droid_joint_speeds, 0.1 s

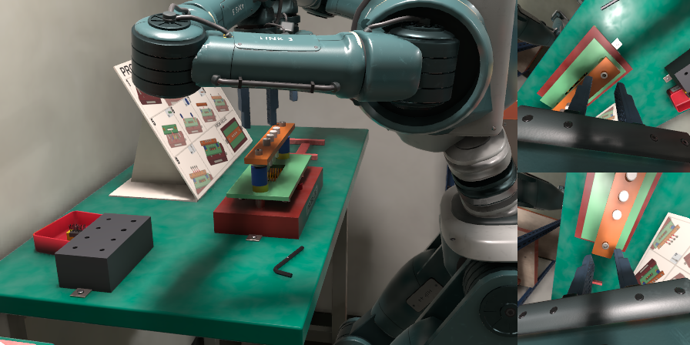R joints 100 45 -81 132 107 -96 146, 307 -138 197, 0 1 -100, 85 53 0, 31. L joints 95 26 -76 124 -77 100 -138, 306 56 198, -1 0 -100, 84 54 -1, 35. Torso joints 343. Base. Camera 38 1051 456, 25 -91 -32, -97 -25 -3

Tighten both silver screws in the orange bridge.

[0.27, 0.06, 0.23, 0.02, 0.42, -0.16, 0.11, 0.40, 0.50, 0.16, -0.01, 0.03, 0.49, -0.05, -0.06, 0.36, -0.014, 0.000, 0.000, 0.00]
